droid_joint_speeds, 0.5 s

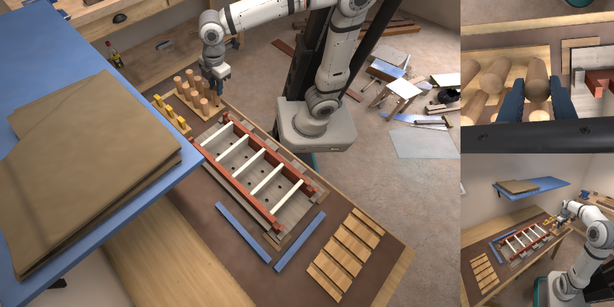R joints 87 4 105 0 71 -39, 81 -428 122, 0 -1 -100, 74 67 0, 28. Torso joints 300. Base. Camera 671 -382 683, -49 0 -87, 2 100 -1

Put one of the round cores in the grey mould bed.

[-0.41, -0.14, -0.15, 0.00, 0.29, 0.39, 0.99, 0.000, 0.000, 0.000, 0.000]
